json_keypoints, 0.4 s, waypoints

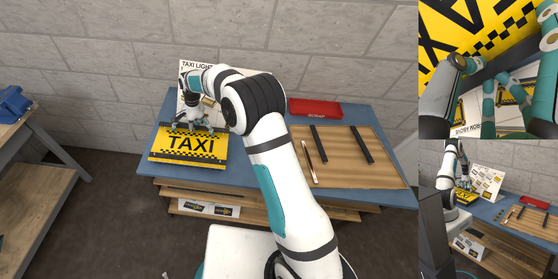R 611 353 82, 0 1 -100, 100 -1 0, 20, tips 0 -18 147, 89 -29 145, 11 14 146, -10 15 145, -89 -29 145. Base. Head 8 53. Camera 16 200 796, 59 8 -80, 14 -99 0
{"arm": {"points": [610.4, 351.3, 202.1, 590.9, 353.0, 82.0, 630.6, 352.6, 82.1], "thumb": [0.0, -17.7, 147.0], "index": [89.0, -28.8, 144.7], "middle": [10.8, 14.2, 146.0], "ring": [-10.4, 14.7, 145.5], "little": [-88.5, -28.6, 145.1]}, "base": [0.0, 0.0, 0.000], "head": [0.140, 0.926]}

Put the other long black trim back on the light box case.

{"arm": {"points": [611.1, 353.9, 201.6, 599.0, 355.5, 81.6, 624.0, 355.2, 81.7], "thumb": [0.0, 1.3, 136.0], "index": [89.8, -29.1, 144.5], "middle": [7.7, -0.7, 139.1], "ring": [-8.8, 1.3, 139.5], "little": [-88.6, -28.5, 145.0]}, "base": [-0.1, -0.2, 0.000], "head": [0.138, 0.926]}
